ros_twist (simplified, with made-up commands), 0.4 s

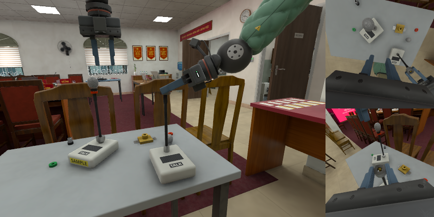R 667 103 256, 45 79 -42, 87 -50 -1, 31. L 740 278 344, 0 0 -100, 0 -100 0, 34. Camera 205 247 316, 93 -27 -25, -28 -96 -3

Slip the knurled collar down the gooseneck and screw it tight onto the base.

right_twist: {linear: {x: 0.000, y: 0.000, z: -0.089}, angular: {x: 0.00, y: 0.00, z: 0.00}}
right_gripper: {position: 0.019}
left_twist: {linear: {x: 0.001, y: 0.000, z: 0.000}, angular: {x: 0.00, y: 0.00, z: 0.00}}
left_gripper: {position: 0.034}
